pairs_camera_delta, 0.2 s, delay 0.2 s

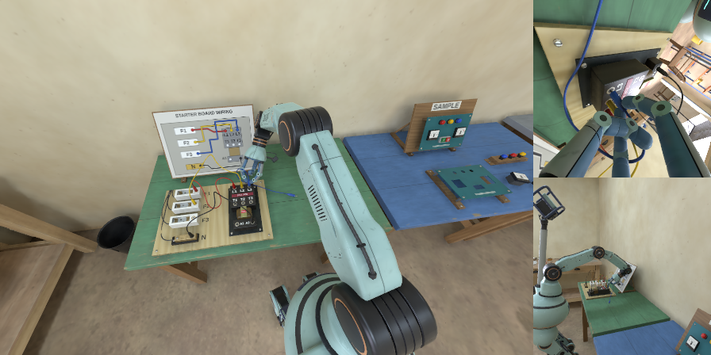R -74 11 762, -27 95 13, -16 9 -98, 17, tips 0 28 102, 10 3 144, -10 2 144. Base. Head -20 53. Camera 718, 0 -60 -80

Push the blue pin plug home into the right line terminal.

position x=+0 y=+2 z=+2 rotation rx=+0.1 ry=+0.0 rz=+0.0 grip=-4 thumb thumb_x=+0 thumb_y=+0 thumb_z=-1 index index_x=-17 index_y=-5 index_z=-10 middle middle_x=+17 middle_y=-4 middle_z=-10 | base forward=+0 left=+0 turn_left=+0.0
